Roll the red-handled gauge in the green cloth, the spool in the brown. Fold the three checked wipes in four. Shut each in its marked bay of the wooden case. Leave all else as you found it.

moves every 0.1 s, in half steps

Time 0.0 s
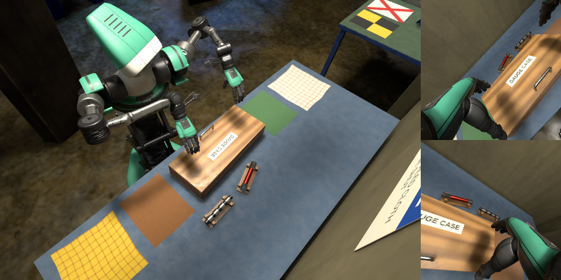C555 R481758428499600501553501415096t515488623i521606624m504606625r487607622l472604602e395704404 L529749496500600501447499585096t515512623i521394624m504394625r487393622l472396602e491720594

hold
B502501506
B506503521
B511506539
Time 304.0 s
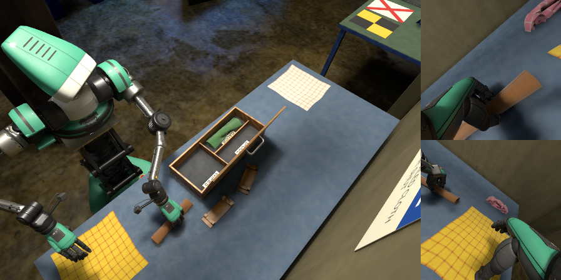C555 R377774320506600507576500435096t515488623i521606624m504606625r488607622l471604602e275729359 L463808351503600498424504565026t515482625i521440626m504442626r486442623l472446610e442759454

Lt504457485i498520491m501512495r501507497l501501499
L498500501498498501500t504456483m501512494r502508497l501502499
Li499521491
Lt503458484i501522491r501507497
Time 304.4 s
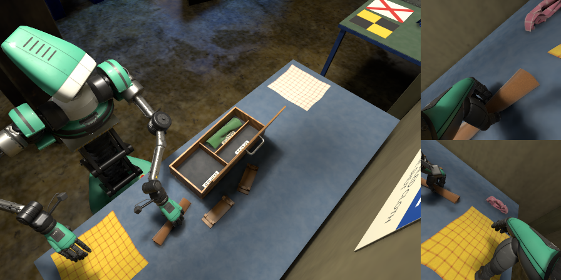C555 R377774320506600507576500435096t515488623i521606624m504606625r488607622l471604602e275729359 L463808351503600498424504564022t518477625i518439626m504443626r487443622l473447608e442759454

L497498500i502523491m500513495
hold
Lt501458483
Lt501456483i496524491m501513494
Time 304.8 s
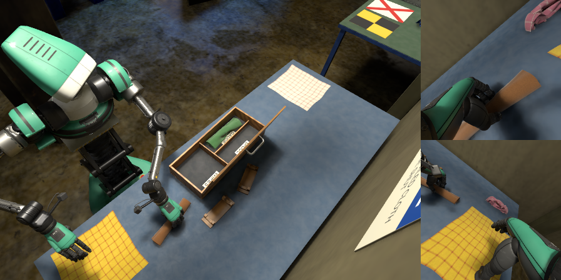C555 R377774320506600507576500435096t515488623i521606624m504606625r488607622l471604602e275729359 L463808351503600498423504564022t519479625i526440626m504443626r487443622l474447608e442759454

Lm501514494l499500500
hold
Lt501453482m501514494r501506498
hold
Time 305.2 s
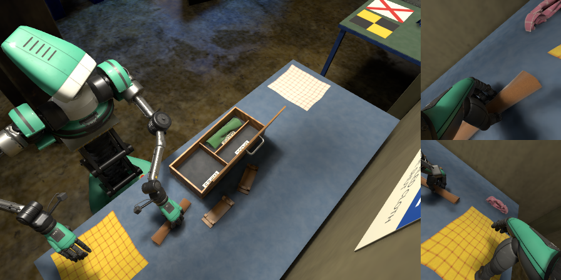C555 R377774320506600507576500435096t515488623i521606624m504606625r488607622l471604602e275729359 L463808351503600498423504564022t519480625i531441626m504444626r487443622l473446609e442759454

hold
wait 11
L498496501
L498492501
L500486500
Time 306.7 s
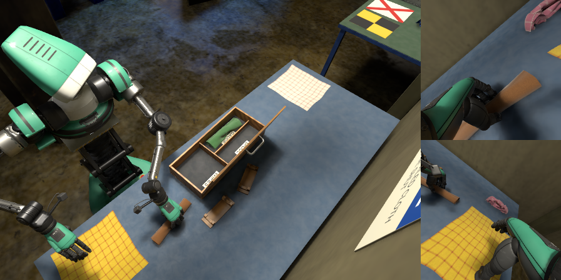C555 R377774320506600507576500435096t515488623i521606624m504606625r488607622l471604602e275729359 L463808351503600498423504564022t518480625i531441626m504444627r487443622l473446609e443759454

L500482500m501514493
L500476500i489522491
L500476500
L500476500
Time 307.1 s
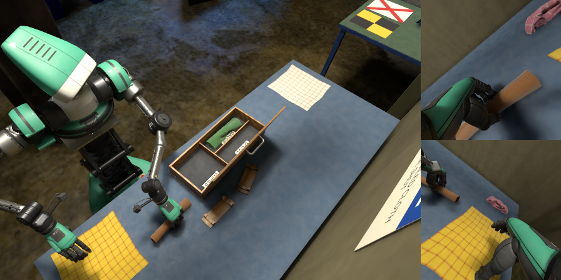C555 R377774320506600507576500435096t515488623i521606624m504606625r488607622l471604602e275729359 L463805351503600498423504564022t518480625i531441626m507444627r487442623l473446609e443758454

L498474501
L498472501
L500474500
L498482501
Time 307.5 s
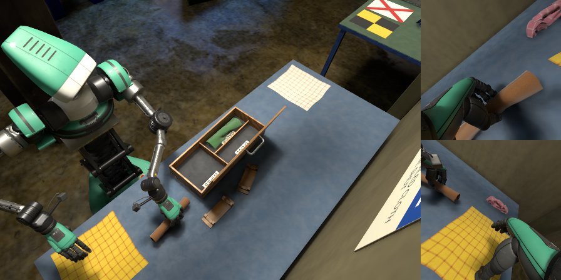C555 R377774320506600507576500435096t515488623i521606624m504606625r488607622l471604602e275729359 L463801351503600497423504564022t518480625i531441626m507444627r487442623l473446609e444757454

L498486501
hold
hold
L498494501
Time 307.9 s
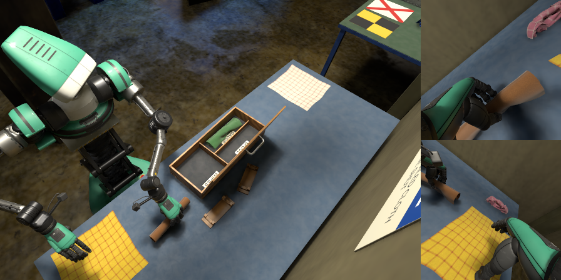C555 R377774320506600507576500435096t515488623i521606624m504606625r488607622l471604602e275729359 L463800351503600497423504564022t518480625i531441627m507444627r487442623l473446609e444757454

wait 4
L497492503
hold
hold
hold
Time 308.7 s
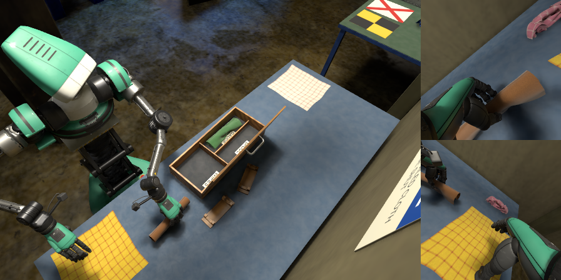C555 R377774320506600507576500435096t515488623i521606624m504606625r488607622l471604602e275729359 L462800351503600497423504564022t518480625i531441627m507444627r487442623l473446609e444757454

L498490504
R497498503 L497482505
R497494505 L493468508
R498492507 L490456510499500498500e513486507
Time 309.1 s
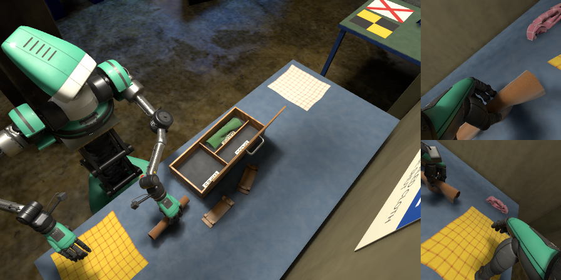C555 R377774320506600507576500435096t515488623i521606624m504606625r488607622l471604602e275729359 L462797352503600497423504564022t518480625i531442626m507445627r487442623l473446609e445757455

R498492510 L489446514r501508497e517484512
R498492510 L489442519497502497500m498514493e518484513
R498490510 L489444527e520490522
R498490510 L492450538500500497500e523492528
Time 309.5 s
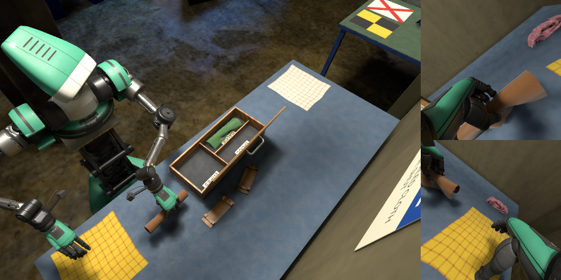C555 R376772322506600507576500435096t515488623i521606624m504606625r488607622l471604602e274729359 L460787357505600495424507565021t517480625i531442626m504445627r487442623l473446609e449754458

R497492513 L494458546500500497500t503453482e525496534
R496492511 L497462551i489522491e526498541
R498492510 L500468554e525498544
R498490510 L501474556i491523490m501515493e524500545
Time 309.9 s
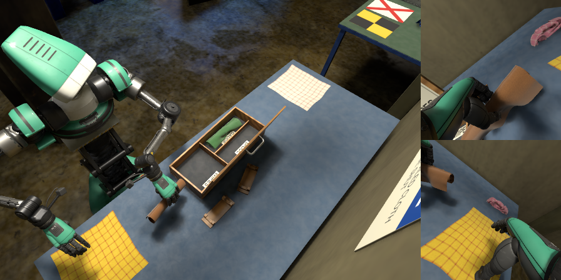C555 R376771324506600507576500435096t515488623i521606624m504606625r488607622l471604602e273729360 L459780367506600495424508565020t519477625i521439627m503444627r487444622l473447609e454754466

R498490510 L501476556500502500500t502455482i497527489r501507497e522500546
R498492510 L501476556e521500548
R498492510 L501476556t500455481e521498548
R496492511 L501478558i500528488m503515492e518496547
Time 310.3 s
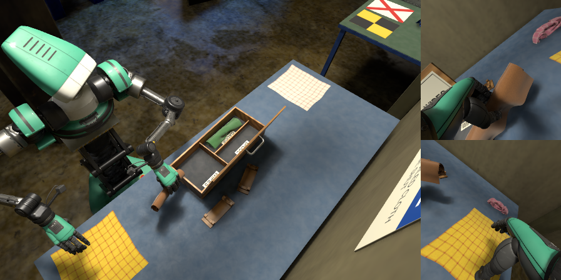C555 R376769325506600507576500435096t515488623i521606624m504606625r488607622l471604602e273728360 L460777378507600494425509565020t520476625i520438627m502445627r487446621l473447609e458754476

R496492511 L501478558502500499500e516496549
R498490510 L501476556e515494547
R498492510 L502476557500500500500e513494548
R498490510 L501476556500500500500t499455481e512494550
